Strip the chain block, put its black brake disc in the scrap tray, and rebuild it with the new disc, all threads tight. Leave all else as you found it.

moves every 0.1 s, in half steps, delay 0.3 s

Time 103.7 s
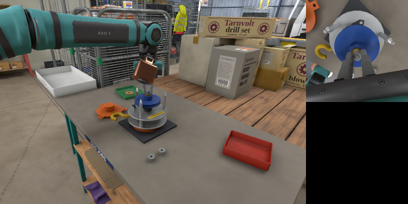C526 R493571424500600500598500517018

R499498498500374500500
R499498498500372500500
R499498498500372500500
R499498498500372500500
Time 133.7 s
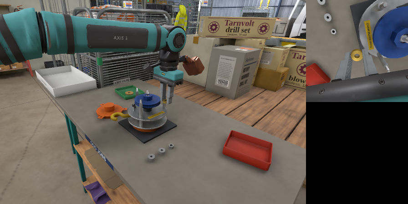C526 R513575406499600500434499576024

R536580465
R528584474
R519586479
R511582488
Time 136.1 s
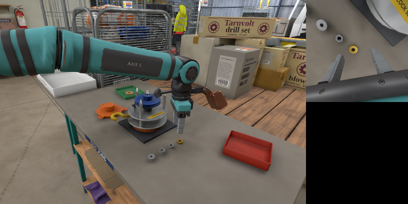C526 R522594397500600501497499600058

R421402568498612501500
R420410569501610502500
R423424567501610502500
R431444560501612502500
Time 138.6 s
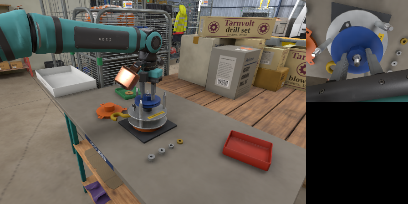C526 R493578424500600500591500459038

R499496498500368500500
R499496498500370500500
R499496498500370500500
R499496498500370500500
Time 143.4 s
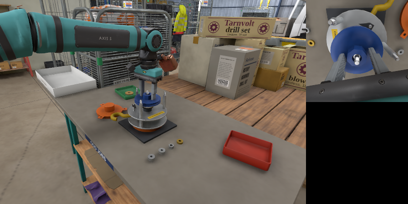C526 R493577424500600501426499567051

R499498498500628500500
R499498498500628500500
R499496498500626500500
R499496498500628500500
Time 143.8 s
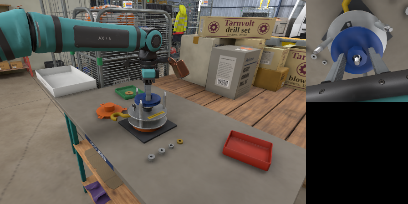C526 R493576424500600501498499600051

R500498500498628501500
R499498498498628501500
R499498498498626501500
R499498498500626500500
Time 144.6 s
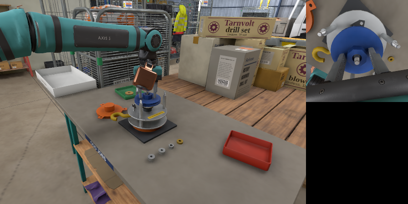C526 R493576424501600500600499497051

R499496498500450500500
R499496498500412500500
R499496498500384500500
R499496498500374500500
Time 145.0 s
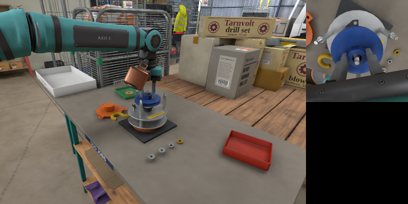C526 R493576424500600501599500487038

R499496498499374498500
R497496500499374498500
R497496500499374498500
R499496498499372498500
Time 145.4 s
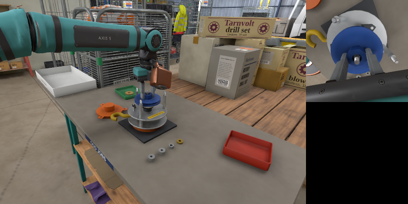C526 R493576424500600501583500556038

R499496498499372498500
R499496498500372497500
R499496498500374497500
R499496498500374497500
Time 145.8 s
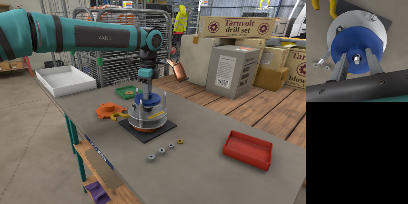C526 R493576424499600500517500599038

R499496498502374499500
R499496498502372499500
R499496498502372499500
R499496498502372499500
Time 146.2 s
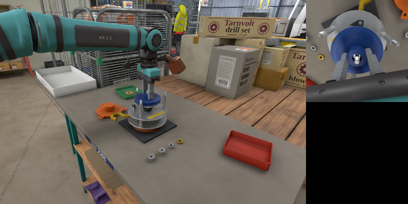C526 R493576424499600500440500580038

R499496498502374499500
R499496498502374499500
R499496498503374500500
R499496498503372500500
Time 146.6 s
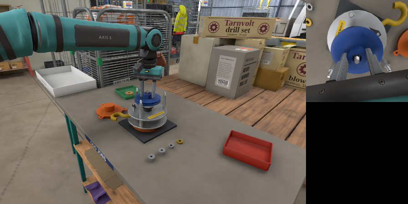C526 R493576424500600499401500510038

R499496498503372500500
R499496498503372500500
R499494498501374502500
R499492498501374502500
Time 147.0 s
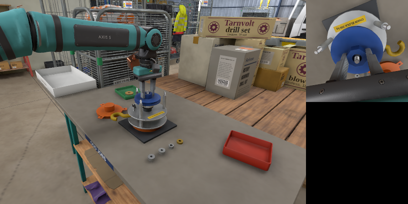C526 R493576424500600499424500435038

R499490498501374502500
R499486498501372502500
R499484498501386502500
R499484498501428502500
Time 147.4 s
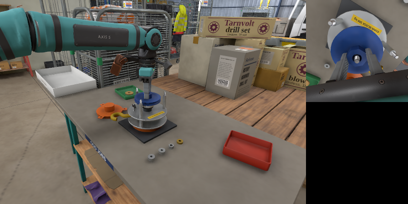C526 R493575424501600500495500400038

R499484498501470502500
hold
hold
R499484498501506502513
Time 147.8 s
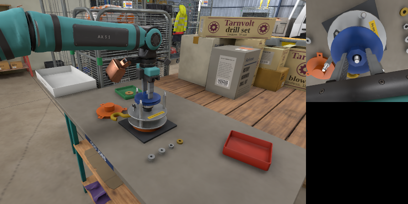C526 R493575424501600500554500416038

R499484498501518502500
R499488498501554502500
R500502500500592503500
R500506500498618501500
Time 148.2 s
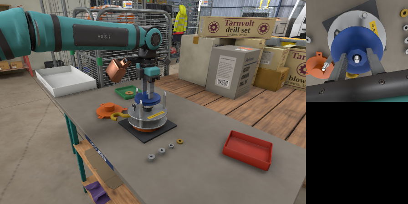C526 R493574424501600500554500416051

R499504498500626500500
R497504500500626500500
R499502498502626499500
R499502498502626499500
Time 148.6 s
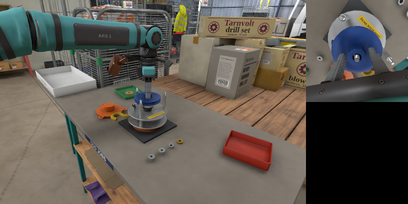C526 R493574424500600500499500400051

R499500498502626499500
R499498498501626502500
R499498498501626502500
R499498498500626500500
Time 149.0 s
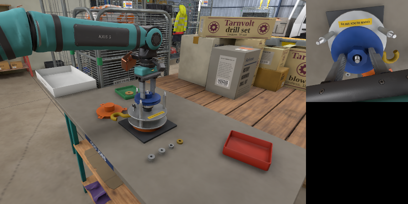C526 R493575424500600500427500431051

R497498500500626497500
R497496500500626497500
R499498498502628499500
R499498498500628500500
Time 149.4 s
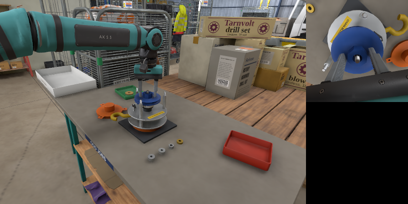C526 R493575424499600500400499505051

R499498498500628500500
R499498498500626500500
R499496498500626500500
R499498498500626500500
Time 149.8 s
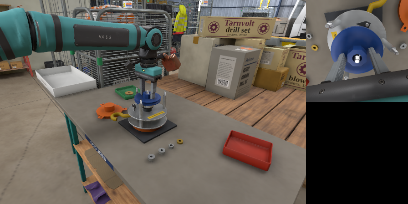C526 R493575424500600500435500576051

R497498500500626500500
R497498500500626500500
R497496497498626501500
R499498498498618501500
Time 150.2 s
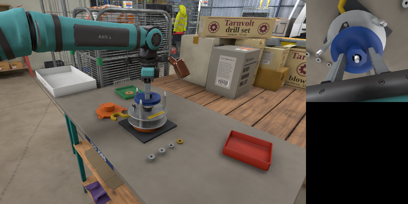C526 R493575424500600501511499599051

R499498498498582501500
R499498498500542500478
R499498498500506500500
R499498498500484500500
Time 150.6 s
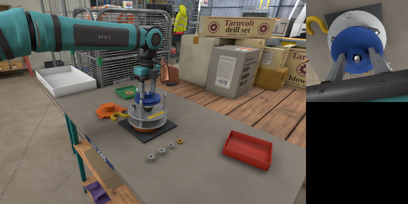C526 R493575424500600501577500564051

R499498498500444500500
R499496498500404500500
R499496498499376498500
R499496498499370498500
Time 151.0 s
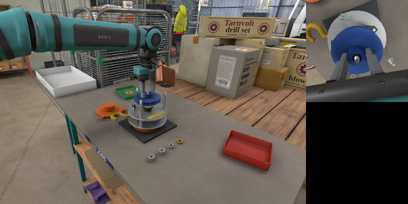C526 R493575424500600501580500561038

R499496498499370498500
R499496498500370500500
R499496498500370500500
R499496498502370499500
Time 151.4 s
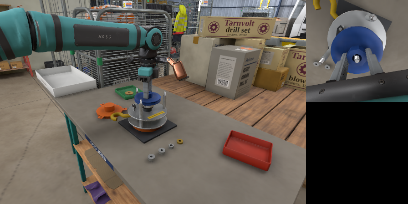C526 R493575424500600500516500599038

R499496498502370499500
R499496498502370499500
R499496498502370499500
R499496498502370499500
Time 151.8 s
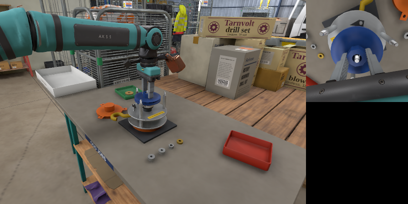C526 R493575424500600500438500578038

R499496498502370499500
R499496498502370499500
R499496498500370500500
R499496498500370500500
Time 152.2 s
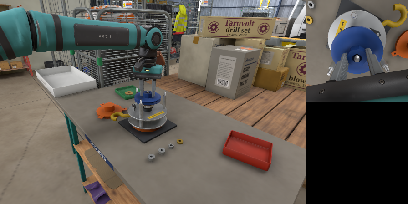C526 R493575424500600500400500506038

R499496498500370500500
R499496498500370500500
R499492498500370500500
R499490498498370501500
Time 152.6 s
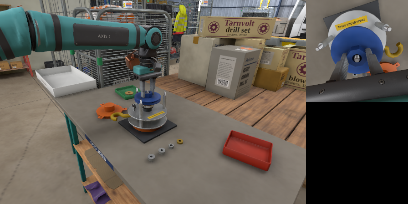C526 R493574424500600500428501430038

R499486498499368498500
R499486498499376498500
R499488498499416498500
R499492498500460500500
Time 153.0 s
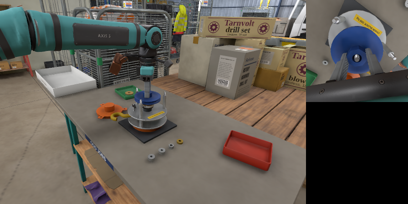C526 R493574424500600501504501400038

hold
R499494498500500500500
hold
hold
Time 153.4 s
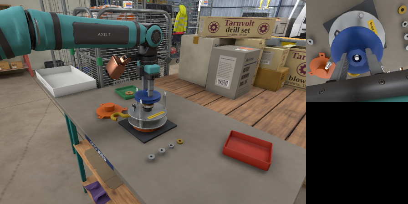C526 R493573424500600500550500413038

R497480500
R497464500
R499448498
R499444496500504500500
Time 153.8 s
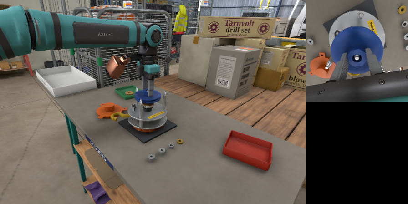C526 R493572424500600500549500413038

R504442486500532500500
R508446472500566500500
R517462449500588500500
R527480426500592500500
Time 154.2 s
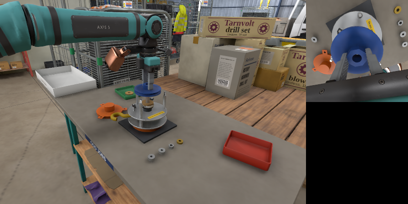C526 R493564424500600500548500412038

R538502398500592500500
R545518379500592500500
R548534367502594499500
R549542365502594499500
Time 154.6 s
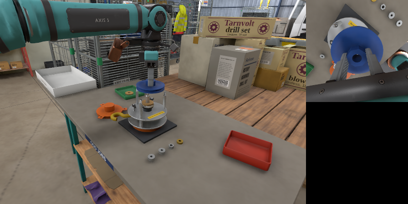C526 R496558414500600500496500400038

R549548368499594498500
R547552372499594498500
R543558380497594500500
R540562389500592500500
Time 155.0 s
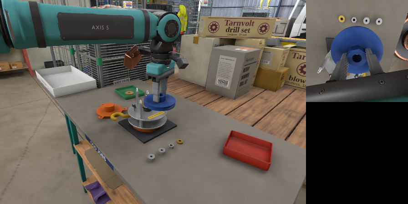C526 R505565390500600501440501420038

R536566400500592500500
R532568411499592498500
R528572424499594498500
R523576437499594498500
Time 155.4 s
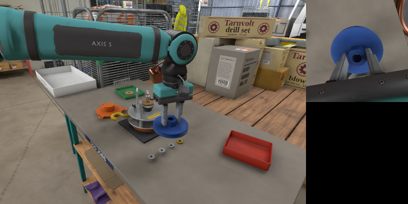C526 R513576368499600501405500468038

R517578452500594500500
R512578464499592498500
R506574479499584498500
R501568489499574498500
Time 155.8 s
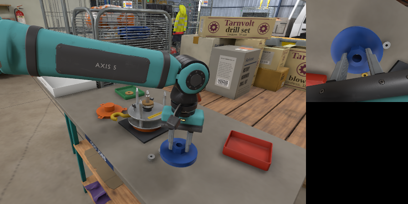C526 R519590355500600501404499527038

R499550496500548500500
R499532498
R498512501
hold
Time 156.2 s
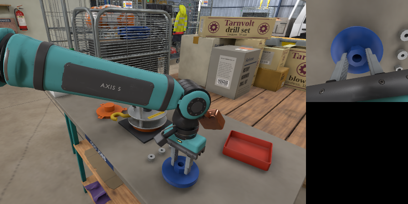C526 R520604351500600500431500572038

R497498500
hold
hold
R497500500500500500520
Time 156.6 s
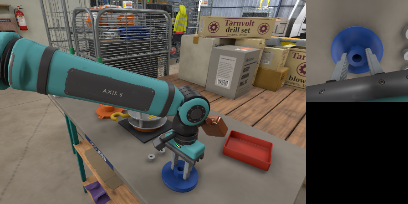C526 R520607351500600500434500575038

hold
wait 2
R498486501
R498466501
R495446507
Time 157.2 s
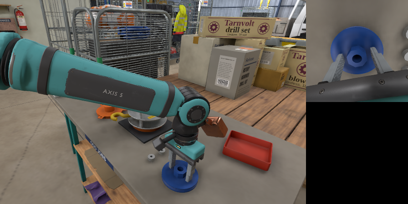C526 R520608350500600500434500575058

R491434518
R484430537
R475426560
R464424582500500500515
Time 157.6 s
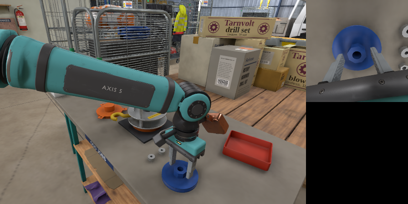C526 R520603351500600500434500575058

R458422600
R454424614
R452426621
R450430625
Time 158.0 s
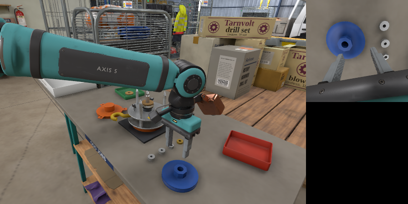C526 R517590360500600500434500575059

R449434626
R449438626
R449440626
R450446625
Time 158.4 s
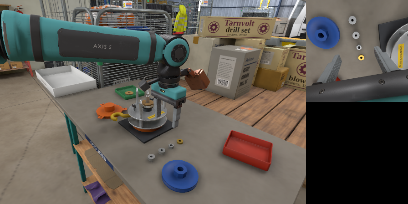C526 R508577382500600500434500575073

R452456618
R458472603
R465490583
R476506559
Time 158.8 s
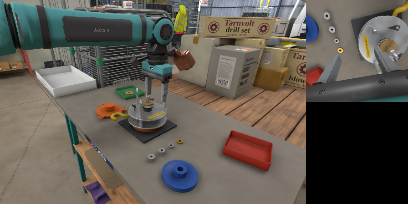C526 R500566405500600500434500575073

R485522536
R493524516
R495516504
R497504500502500499500
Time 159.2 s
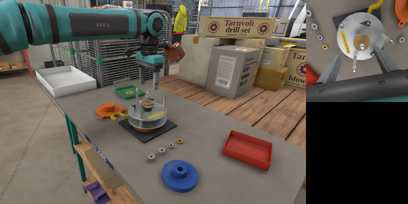C526 R493563422500600500434500575073

R499498498
hold
hold
R499522498
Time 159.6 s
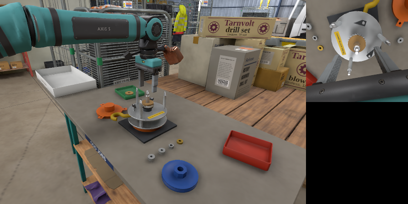C526 R493567424500600500434500575073

R499544498
R499568498
R499572498
R499562498
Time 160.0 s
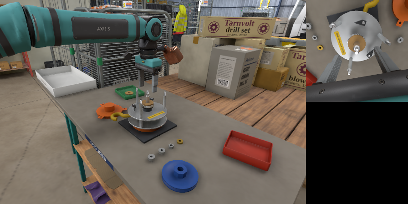C526 R493568424500600500434500575073

R499542498
R499520498
hold
hold
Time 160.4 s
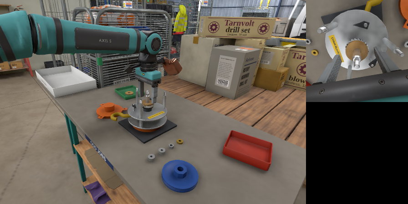C526 R493580424500600500434500575073

hold
R499498498500500500473
hold
hold
hold
